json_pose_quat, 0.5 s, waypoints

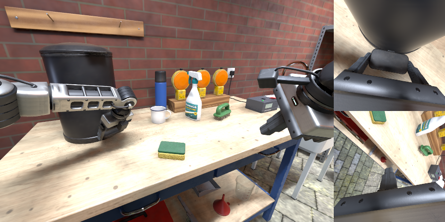R 481 -84 174, 55 26 -79, 78 17 60, 0. L 534 437 38, 16 55 -82, 96 -27 0, 94. Camera 128 34 326, 88 33 -34, 35 -94 0
{"right": {"position": [0.481, -0.084, 0.174], "rotation": [0.148, 0.576, 0.751, 0.287], "gripper": 0.000}, "left": {"position": [0.534, 0.437, 0.038], "rotation": [0.182, -0.760, -0.576, -0.241], "gripper": 0.094}}

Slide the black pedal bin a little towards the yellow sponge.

{"right": {"position": [0.481, -0.085, 0.174], "rotation": [0.148, 0.576, 0.751, 0.288]}, "left": {"position": [0.515, 0.386, 0.038], "rotation": [0.182, -0.759, -0.577, -0.240], "gripper": 0.076}}
